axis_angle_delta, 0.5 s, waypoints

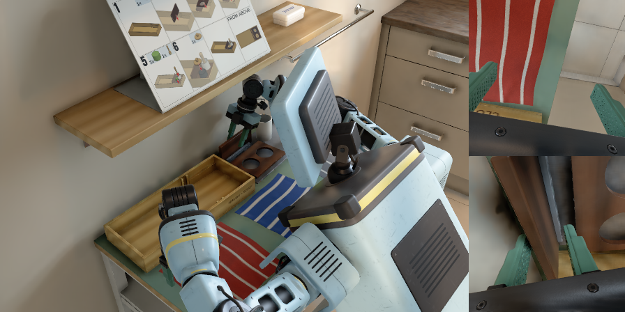R 679 -120 65, 11 33 -94, -99 -9 -14, 39. L 328 407 144, 0 0 -100, 0 100 0, 110. Base. Camera -298 854 1052, 57 -56 -61, -72 -69 -4

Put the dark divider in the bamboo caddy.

right position: 0.1 0.0 -1.5; rotation: -0.78 -0.08 -0.62 0.1; gripper: 3.9
left position: 0.0 0.0 0.0
